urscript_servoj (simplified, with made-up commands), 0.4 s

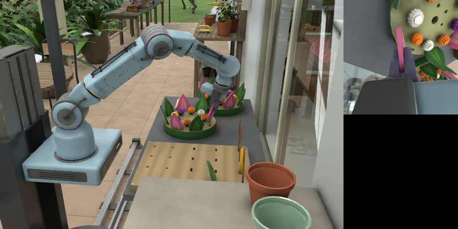R joints -9 48 24 75 -30 82 122, 586 249 97, -24 11 -97, -87 43 26, 6. Torso joints 483. Base. Camera 576 -1049 629, -12 91 -40, 99 13 -1
servoj([-0.1540, 0.8411, 0.4166, 1.3125, -0.5199, 1.4278, 2.1324])
rq_move(232)
set_torso([0.483])
set_base([0.000, 0.000, 0.0000])

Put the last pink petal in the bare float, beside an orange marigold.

servoj([-0.1378, 0.8740, 0.4438, 1.3343, -0.5266, 1.3613, 2.1704])
rq_move(227)
